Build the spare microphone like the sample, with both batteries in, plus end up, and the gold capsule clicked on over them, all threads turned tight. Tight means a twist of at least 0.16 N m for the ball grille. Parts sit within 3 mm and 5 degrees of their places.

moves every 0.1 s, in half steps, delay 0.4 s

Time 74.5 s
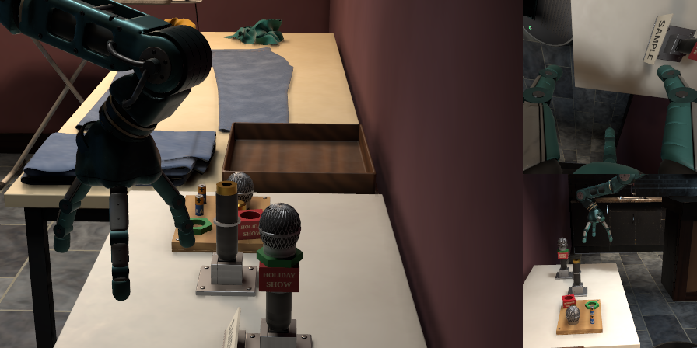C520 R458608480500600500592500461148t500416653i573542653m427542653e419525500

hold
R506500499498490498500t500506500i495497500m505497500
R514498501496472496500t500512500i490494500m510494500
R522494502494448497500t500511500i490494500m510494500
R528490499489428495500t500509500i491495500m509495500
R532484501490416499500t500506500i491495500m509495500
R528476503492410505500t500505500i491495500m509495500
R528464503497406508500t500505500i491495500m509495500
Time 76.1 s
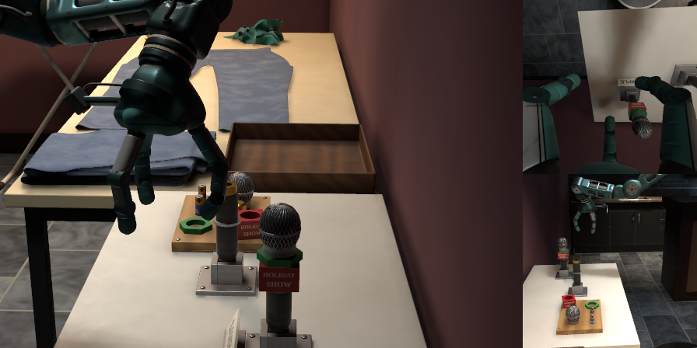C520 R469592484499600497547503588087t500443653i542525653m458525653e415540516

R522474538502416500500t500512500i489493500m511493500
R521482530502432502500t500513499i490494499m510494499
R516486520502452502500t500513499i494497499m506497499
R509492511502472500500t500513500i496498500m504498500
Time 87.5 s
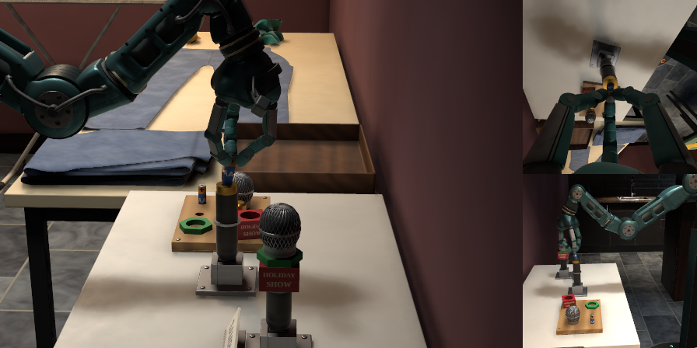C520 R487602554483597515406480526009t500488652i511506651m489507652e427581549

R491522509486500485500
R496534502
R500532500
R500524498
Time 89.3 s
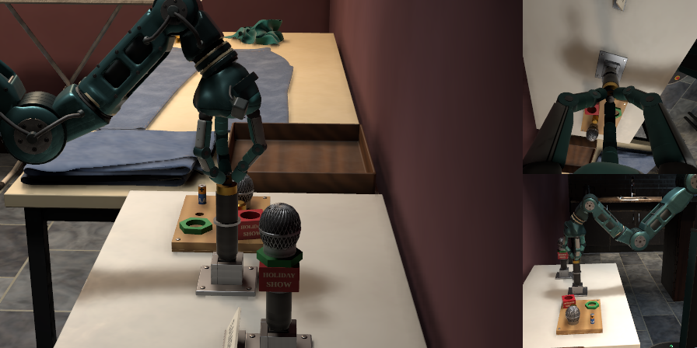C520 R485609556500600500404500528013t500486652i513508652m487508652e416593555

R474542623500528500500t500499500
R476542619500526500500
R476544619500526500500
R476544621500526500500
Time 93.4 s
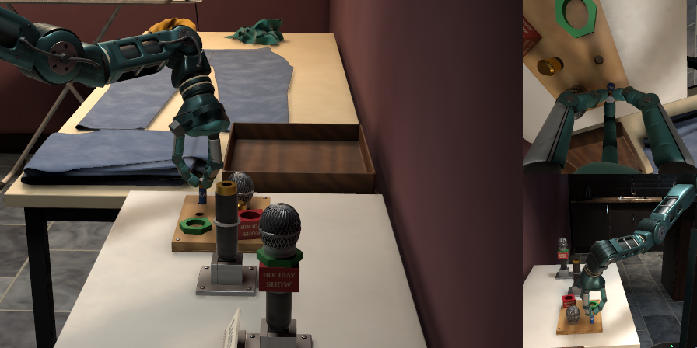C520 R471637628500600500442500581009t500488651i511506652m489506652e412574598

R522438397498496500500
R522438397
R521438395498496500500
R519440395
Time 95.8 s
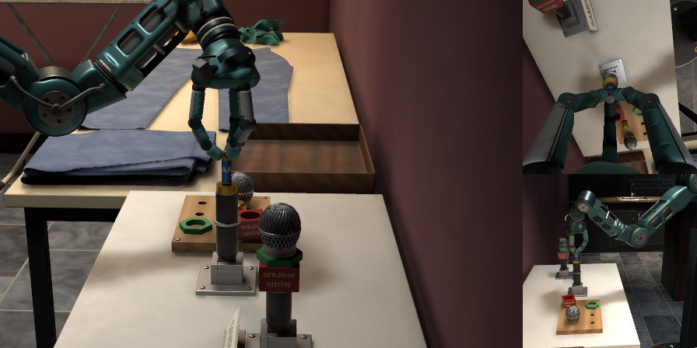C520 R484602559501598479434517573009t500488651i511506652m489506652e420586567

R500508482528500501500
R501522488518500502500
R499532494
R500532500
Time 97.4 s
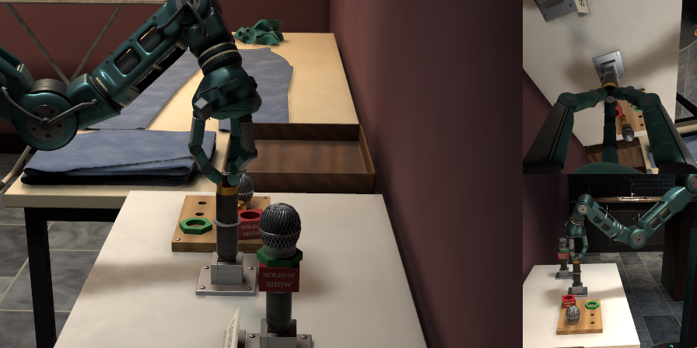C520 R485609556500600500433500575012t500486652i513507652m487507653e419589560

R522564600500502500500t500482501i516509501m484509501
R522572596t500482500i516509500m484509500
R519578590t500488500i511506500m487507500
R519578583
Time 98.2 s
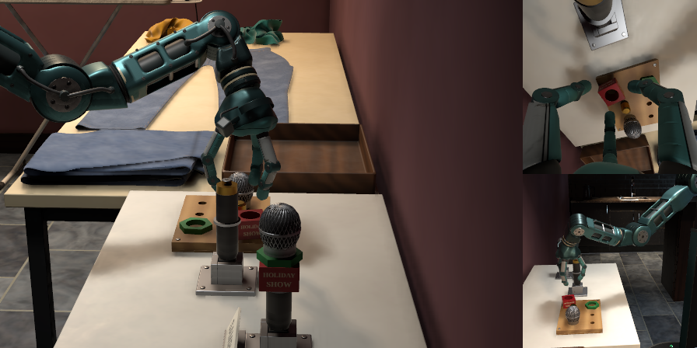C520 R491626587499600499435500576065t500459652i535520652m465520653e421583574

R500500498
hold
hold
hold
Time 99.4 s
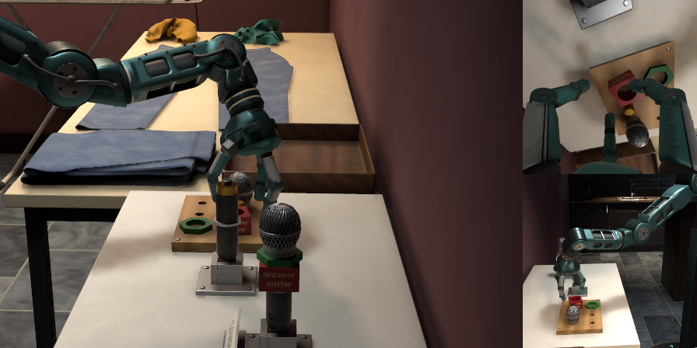C520 R493635593500600500436500576069t500457652i537521652m463521653e422578579

R485498508500440500500
R485500508500438500500
R486500505500438500500
R486500505500440500500
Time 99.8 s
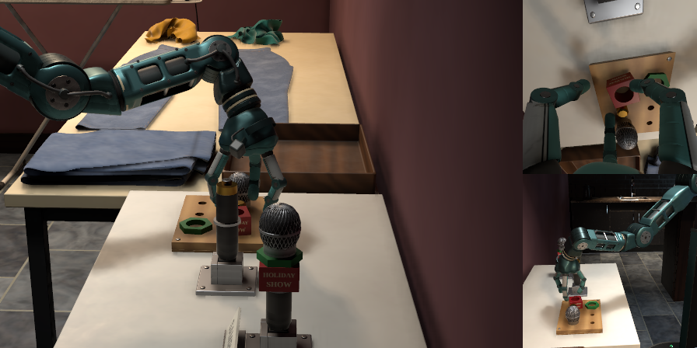C520 R492635594500600500420500560069t500457652i537521652m463521653e419583577

R486504505500442500500
R488516505500456500500
R492530503502472500500
R496536500502486500500
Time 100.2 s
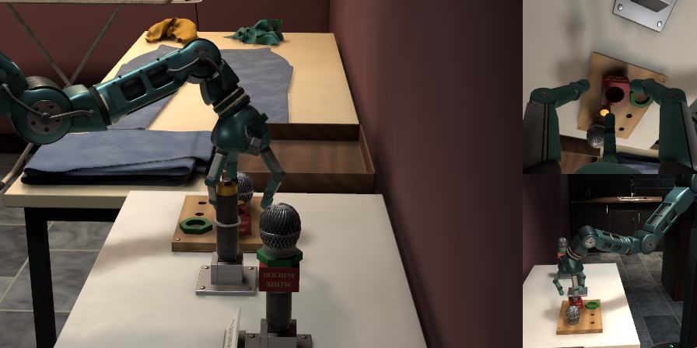C520 R488635596500600500402500519069t500457652i537521652m463521653e413591573

R500536500
R500522500
hold
R500500500
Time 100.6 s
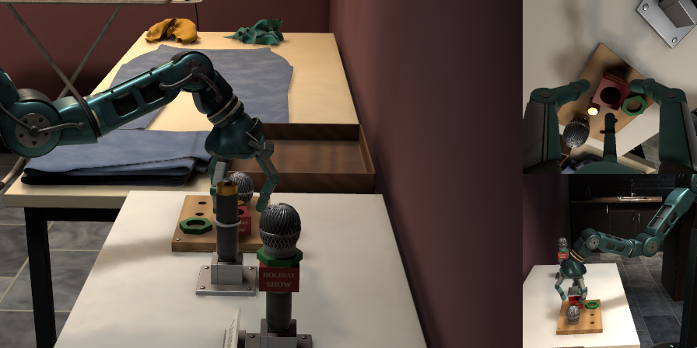C520 R486639597500600500401500490069t500457652i537521652m463521653e409595570

hold
Rt500503500i498499500m503499500
Rt500508500i493496500m507496500
Rt500506500i496498500m504498500
Rt500504499i494497499m506496499
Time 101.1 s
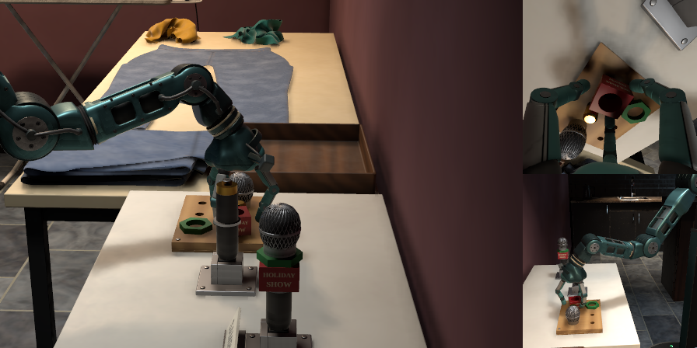C520 R486643597500600500401500489069t500457652i537521652m463521653e408596570

Rt500508498i489493497m512493497
Rt500512496i483490494m517490494
Rt500510497
Rt500507498m516491494
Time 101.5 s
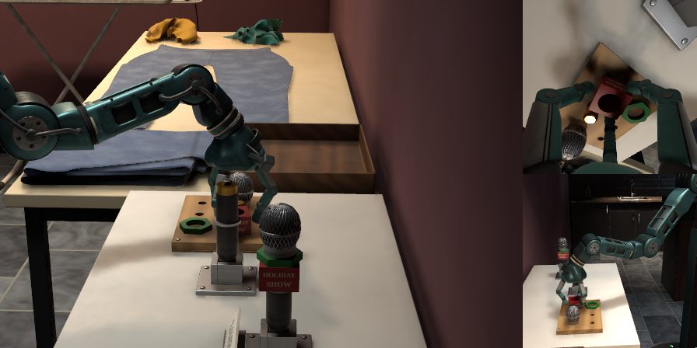C520 R486643597500600500401500489058t500464652i533519652m467519653e408596570

R500496498i484491494
R500478496
R499454490500502500500
R499424474500504500500m516491494
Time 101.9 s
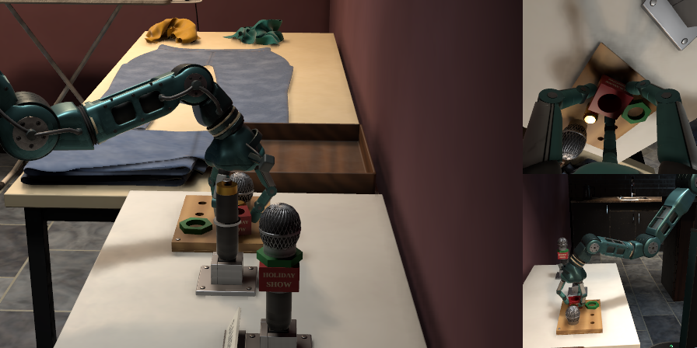C520 R486643597500600500401500489051t500469651i531518652m469518652e408596570

R499402456500506500500
R498390446500508502500
R498388440498510502500
R499396428498510502500
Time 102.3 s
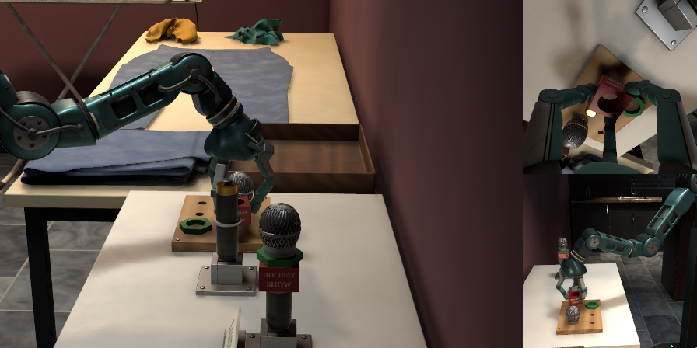C520 R486637595500600500400500490051t500469651i531518652m469518652e409596569

R497410414500512500500
R498442398500516500500
R497472392498516502500
R497492410498514502500
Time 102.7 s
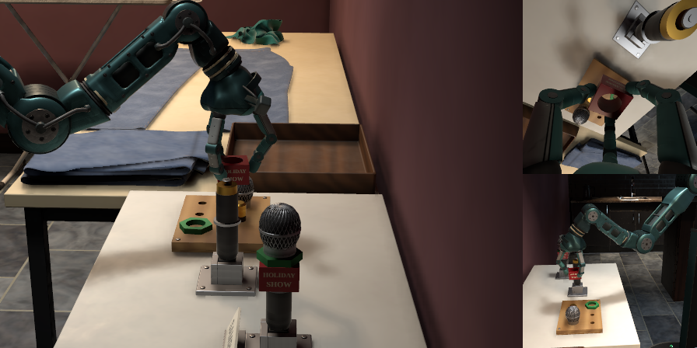C520 R486616585500600500400500495051t500469651i531518652m469518652e414592567

R498504440500510500500i483492494m516492494
R499506472500506500500i483492494m516492494
Ri483492494m517492494
Ri483492494m517492494
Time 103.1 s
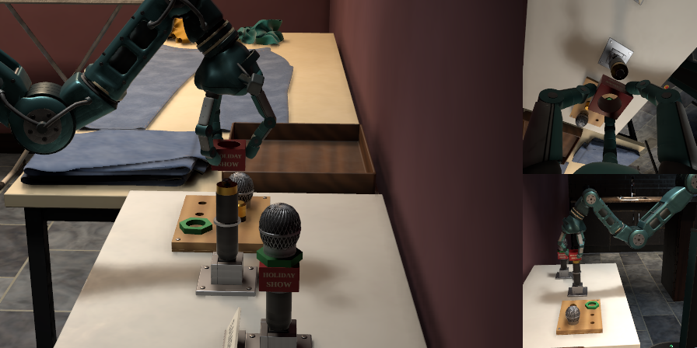C520 R485603562500600500400500507051t500469651i531518652m469518652e419590558

Ri483492494m517492494
Ri483492494m517492494
Ri483492494m517492494
Ri483492494m517492494
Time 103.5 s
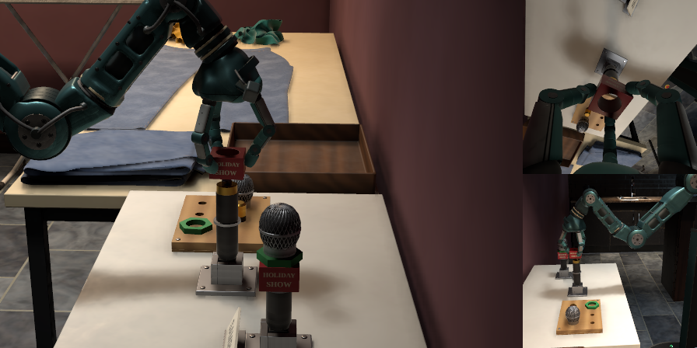C520 R485604556500600500401500511051t500469651i531518652m470518652e419590554

Ri483492494m517492494
R500502500i483492494m517492494
R500512498504498502500i483492494m517492494
R500524496508496501500i483492494m517492494
R499526494508496501500i483492494m517493494
R499522492506496501500i483492494m517493494
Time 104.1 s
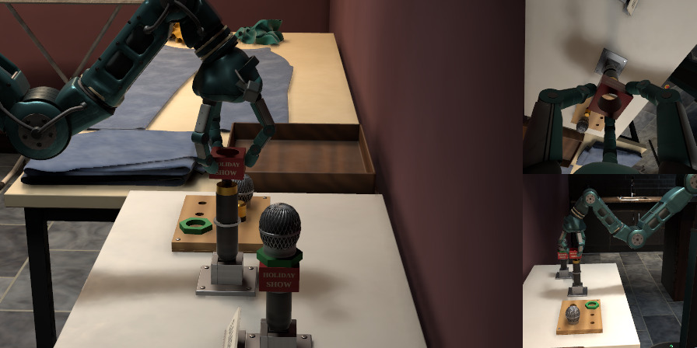C520 R485604556500600500401500511051t500469651i531518652m470518652e419590554

R499516494504498504500i483493495m517493494
R500520496504500504500i484493495m517493494
R500520500i484493495m517493494
R498518504500500502500i484494496m518492495
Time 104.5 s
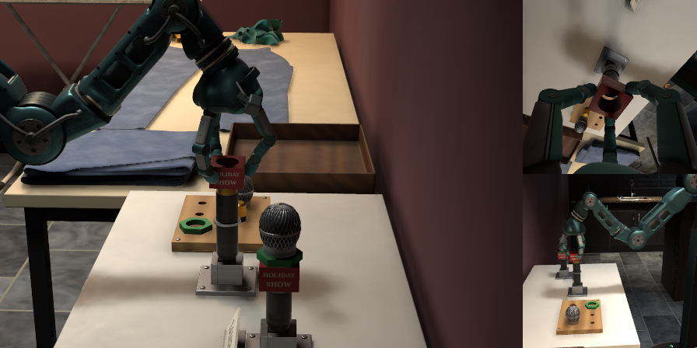C520 R485608556499600504400499509051t500469651i531518652m469518652e417592552

R499518506494500499500i485494496m518492494
R497522508490502497500i485495496m518492494
R499532506492502497500i485495496m518492494
R500544502494502497500i484495496m519492494
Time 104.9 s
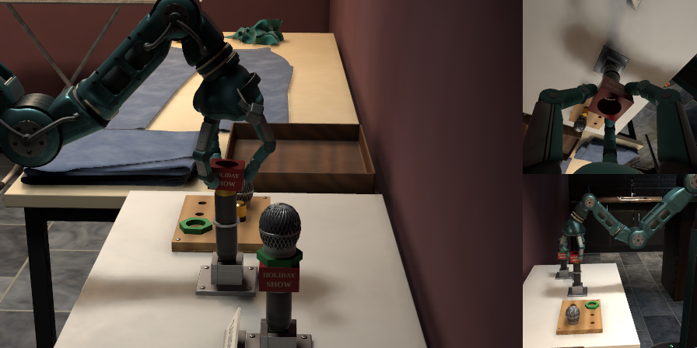C520 R485609555498600507400498508050t500470650i529517651m468518652e417592551

R502542498t500504499i483495496m520492494
R500540498i483495495m519492494
R498534498500498500500i482495495m518493495
R500522498i482495494m517494495
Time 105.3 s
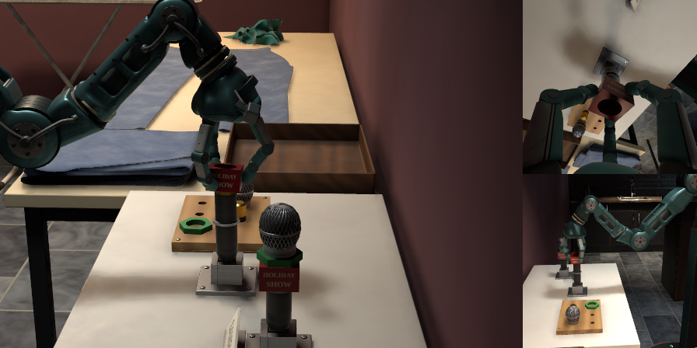C520 R484612556500600502400500509050t500471650i530517651m468518652e415594553

R502512498i482495494m517494495
Ri481495494m518494495
Ri481495495m517494496
Rt500503499i481495495m517494496
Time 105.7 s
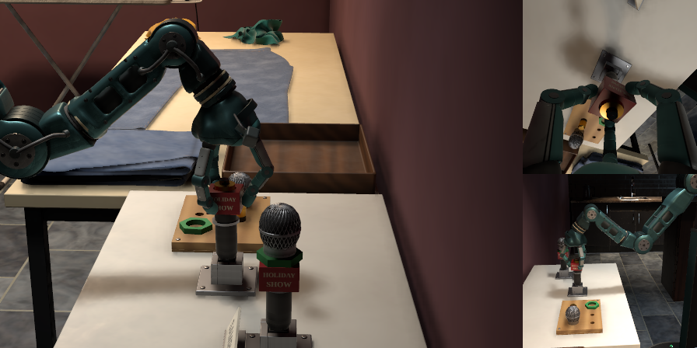C520 R485620556501600501400501509050t500471650i530518652m469518651e411597553

Ri481495494m517494495
R500510500i481495494m518494495
R500516500i481495494m518494495
R500514500i481495494m518494495
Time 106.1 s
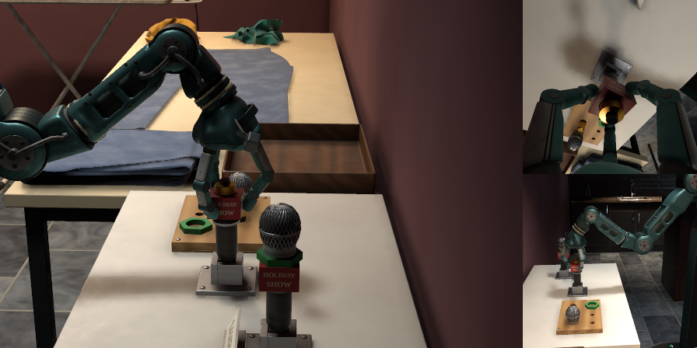C520 R485621556501600501400501508050t500471650i531518652m469518651e410598552

Ri481495494m518494495
Ri481496494m518495496
Ri481496494m517495496
Ri481496494m518495496
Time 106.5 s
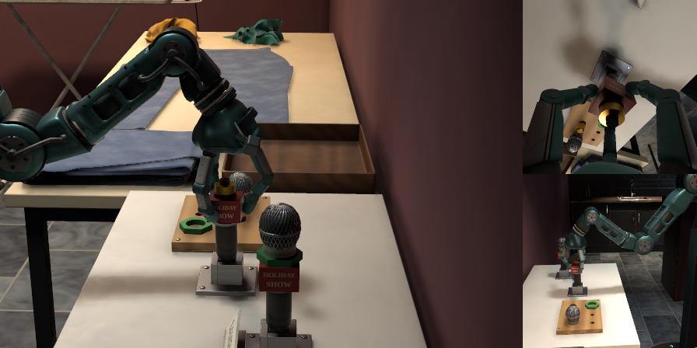C520 R485623556501600501400501508050t500471650i531518652m469518651e410598552

Rt500502499i480496494m518495495
Ri480496494m518495495
Ri481496494m518495495
Ri481496494m518495495
Ri481496494m518496496
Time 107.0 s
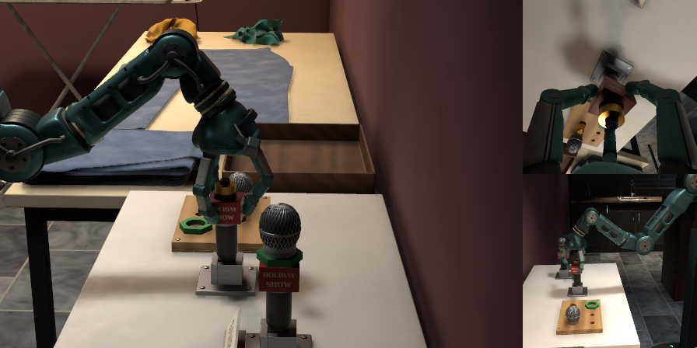C520 R485623556501600501400501508050t500471650i531518652m469518651e410598552

Ri481496494m518496496
R500500500500500500500i481496494m518496496
Ri480496494m518496496
Ri480496493m519495495
Rt500502500i480496494m519495495
R500500500500500500500i480497494m518496496
Ri481497494m518496496
Ri480497494m518496495
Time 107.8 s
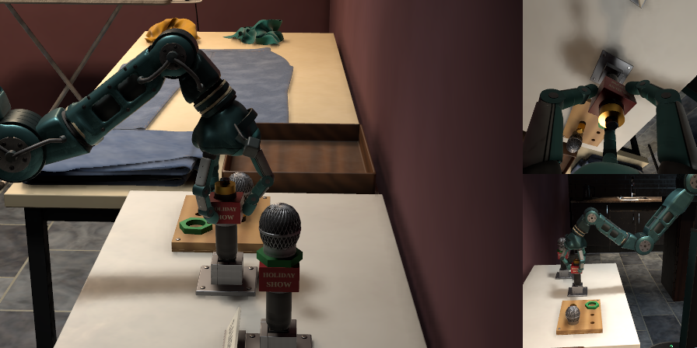C520 R485623556501600501400501508050t500471650i530518652m469518651e410598552

Ri480497493m519496494
Rt500501499i482495494m517494495
Rt500501500i491498498m509498499
Rt500500501i500500501m500500501
Rt500499500i501500500m499501500
Rt500498500i501501500m499501500
Rt500497499i501501499m498501499
Rt500496500i502501500m497501500
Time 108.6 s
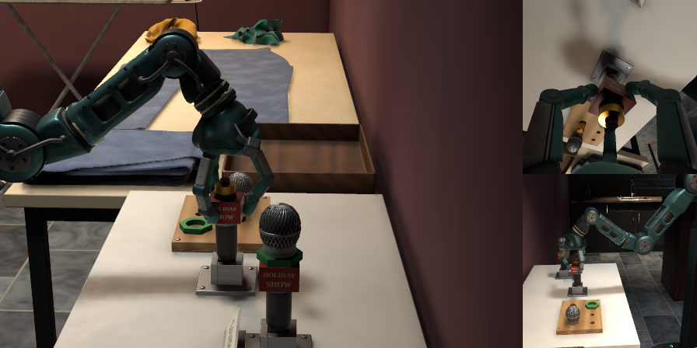C520 R485623556501600501400501508050t500471651i531518652m469518652e410598552

Rt500489501i507504500m493504500
Rt500489501
Rt500492501i504502500m497502500
Rt500496501
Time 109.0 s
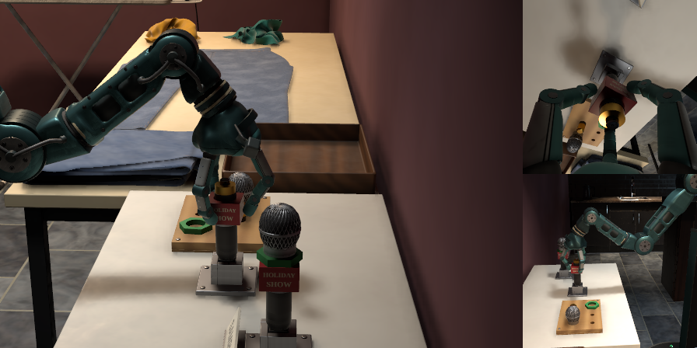C520 R485623556501600501400501508055t500469651i533519652m467519652e410599552

R500500500498508500500
R500500500496522502500
R500498500498532502500
R500498500498536500500
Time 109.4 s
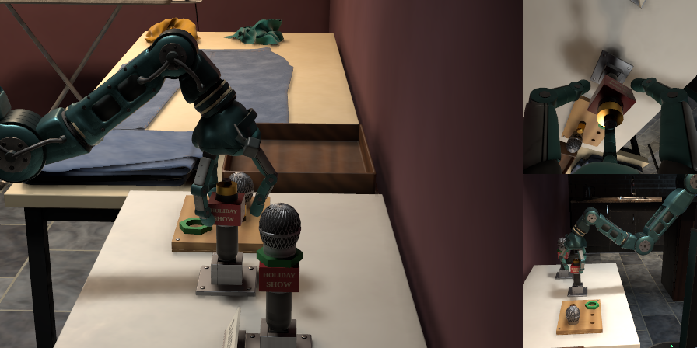C520 R485623556501600501400501508072t500457652i539522652m461522652e410599552

R500498500498536500500
R500496500500536500500
R500494500500534500500
R500496500500534500500
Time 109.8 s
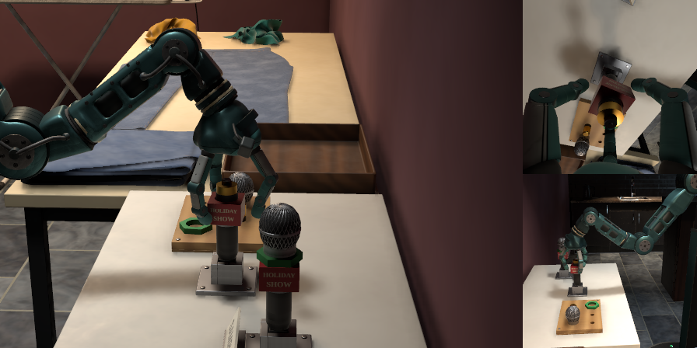C520 R485623556500600500402500522073t500456653i539522652m461522652e410598554

R500498500500526500500
R500498500
hold
hold
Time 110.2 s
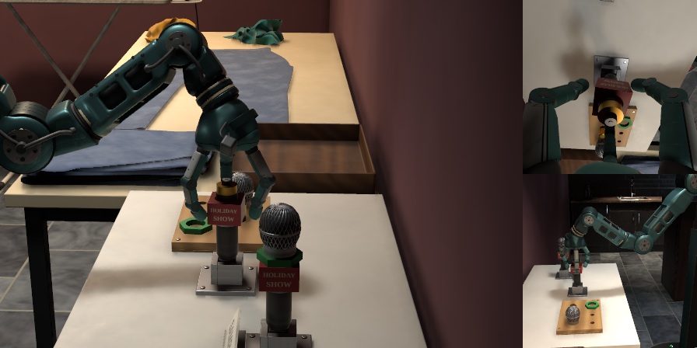C520 R485622556500600499412500547073t500456653i539522652m461522652e412596556

R500500500500500500500t500501500
Rt500506500i495497500m505497500
Rt500512500i490494500m510494500
Rt500512500i490494500m510494500
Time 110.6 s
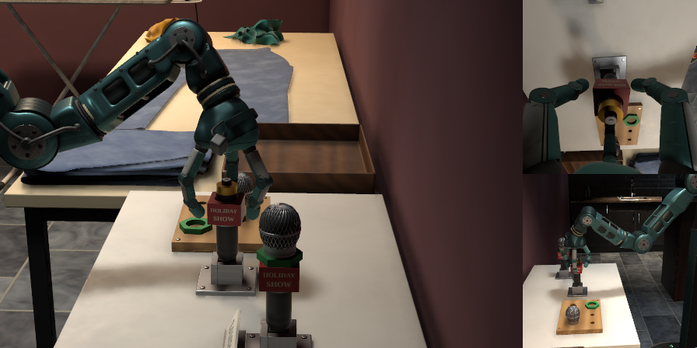C520 R485622556500600499418500557073t500456653i539522652m461522652e413595557

Rt500502500i498499500m502499500
Rt500503498i495497498m503498499
Rt500507497i490494496m507496497
R500500500500498500500t500508497i489494496m508495497
R500500500500494500500i490494497
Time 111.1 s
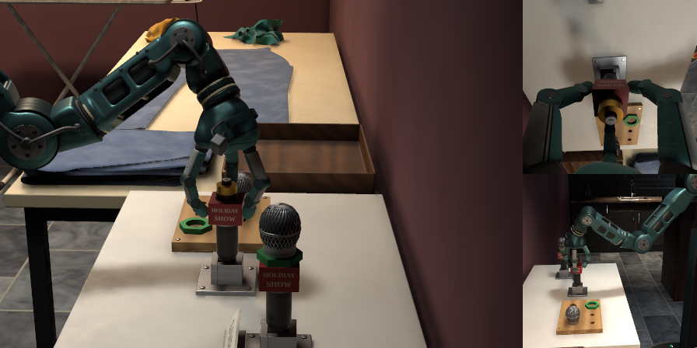C520 R485622556500600499418500557058t500464653i533519653m468519652e413595557

R500500500500492500500m505497499
R500500500500492500500
R500500500500494500500
R500500500500496500500
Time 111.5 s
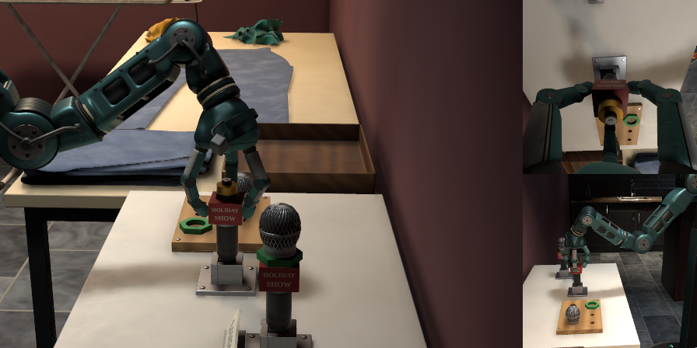C520 R485622556500600499418500557053t500465652i532518652m472516651e413595557

hold
hold
Rt500505499i493496498m504498499
Rt500501500i498499500m501499500
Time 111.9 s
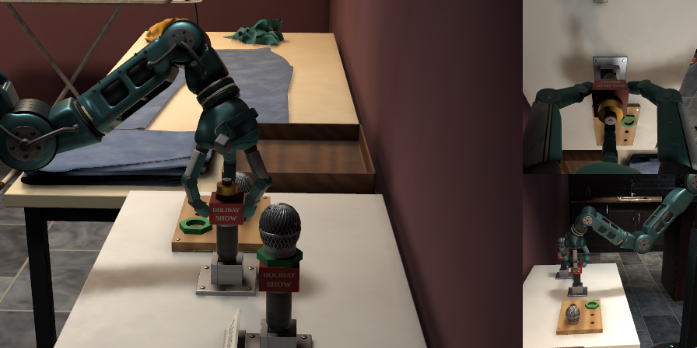C520 R485622556500600499415500552053t500465652i532518652m472516651e412596557

Rt500499500i501500500m499500500
Rt500499500i501501500m499501500
Rt500498500i501501500m498501500
Rt500498500i502501500m497501500
Rt500496500i503502500m496502500
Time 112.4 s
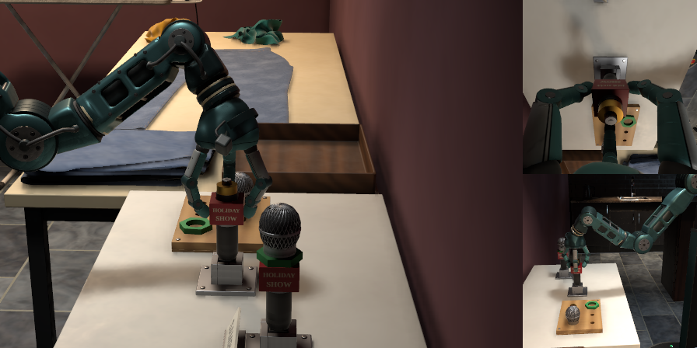C520 R485622556500600499414500551054t500464652i532519652m471517651e412596557

Rm496502500
Rm496502501
Rt500499500m497502501
Rt500499500
R500498500
